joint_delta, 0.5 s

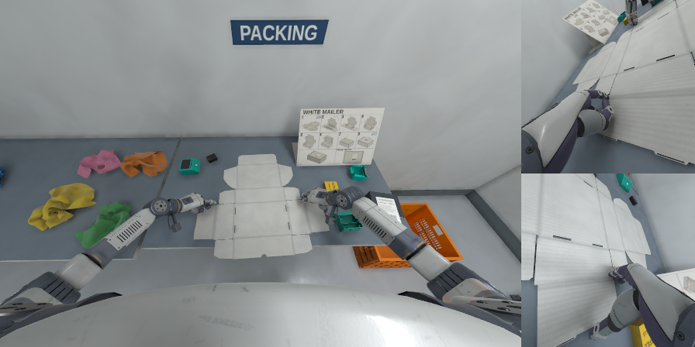R joints 12 42 -36 92 50 -47 -32, 484 -251 821, 6 -17 -98, 61 79 -10, 96, tips 15 -12 123, 21 107 124, 4 107 125, -12 106 122, -28 104 102. L joints 8 45 -34 81 88 -33 -60, 479 269 799, 10 -12 -99, -65 75 -16, 0, tips 33 -78 95, 29 -110 121, 5 -40 64, -10 -38 59, -22 -37 54. Torso joints 854. Base. Head 0 53. Camera 124 0 1557, 60 0 -80, 0 -100 0

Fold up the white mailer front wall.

R503498498496498497499491i499489503m502496500r500500500l500500500 L501500499500497500503500t500500500i500500500m500500500r500501500l500500500 B500500500 E499500
